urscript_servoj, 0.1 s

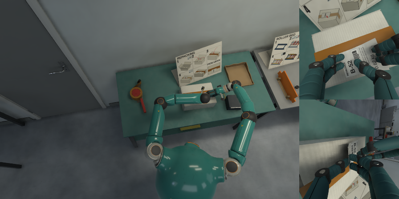R joints 116 44 -123 47 4 78 70, 600 -91 143, -24 73 -64, -21 60 77, 0, tips 0 -6 145, 12 6 144, -12 6 144. L joints 107 30 -70 86 -116 93 -17, 577 -19 148, 42 8 -90, -5 -99 -11, 22, tips 0 20 145, 12 -19 147, -12 -19 147. Torso joints 431. Base. Camera -107 188 1595, 38 10 -92, 20 -98 -3
servoj([2.0204, 0.7601, -2.1509, 0.8261, 0.0694, 1.3657, 1.2234]) # right
rq_move(255) # right
set_thumb([0.000, -0.006, 0.145]) # right
set_index([0.012, 0.006, 0.144]) # right
set_middle([-0.012, 0.006, 0.144]) # right
servoj([1.8662, 0.5252, -1.2243, 1.5059, -2.0195, 1.6213, -0.2972]) # left
rq_move(210) # left
set_thumb([0.000, 0.020, 0.145]) # left
set_index([0.012, -0.019, 0.147]) # left
set_middle([-0.012, -0.019, 0.147]) # left
set_torso([0.431])
set_base([0.000, 0.000, 0.0000])

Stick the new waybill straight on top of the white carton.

servoj([2.0243, 0.7549, -2.1659, 0.8500, 0.0425, 1.3228, 1.2221]) # right
set_thumb([0.000, 0.005, 0.139]) # right
set_index([0.012, -0.002, 0.141]) # right
set_middle([-0.012, -0.002, 0.141]) # right
servoj([1.8504, 0.5054, -1.2400, 1.4872, -2.0405, 1.5987, -0.2927]) # left
set_middle([-0.012, -0.019, 0.146]) # left
set_base([0.000, 0.000, -0.0003])
